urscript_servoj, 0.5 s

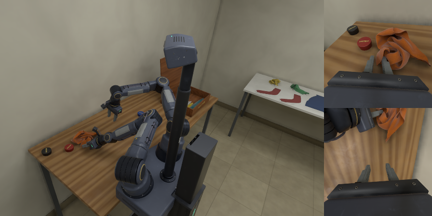R joints 27 60 70 96 -81 81 -29, 524 -111 173, 21 1 -98, 98 1 21, 45. L joints -68 101 -60 101 -136 7 30, 572 86 25, 77 34 -54, 29 -94 -18, 23. Torso joints 591. Base. Camera -321 626 1006, 44 -71 -55, -81 -58 11
servoj([0.4644, 1.0478, 1.2302, 1.6701, -1.4119, 1.4215, -0.5126]) # right
rq_move(151) # right
servoj([-1.1911, 1.7620, -1.0513, 1.7657, -2.3811, 0.1295, 0.5187]) # left
rq_move(202) # left
set_torso([0.591])
set_base([0.000, 0.000, 0.0000])

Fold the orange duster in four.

servoj([-1.1915, 1.7615, -1.0520, 1.7658, -2.3816, 0.1277, 0.5177]) # left
rq_move(228) # left
set_base([0.000, 0.000, 0.0002])
